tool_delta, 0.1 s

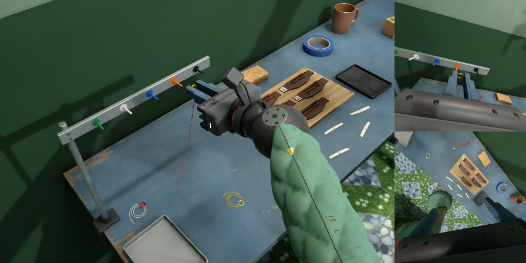R 302 213 741, 0 100 0, -10 0 99, 110. L -21 431 528, -63 17 75, 77 0 64, 15. Camera 761, -3 72 69, 100 5 0

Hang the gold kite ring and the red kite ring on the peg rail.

R500499500500500500500 L500538502500500500496
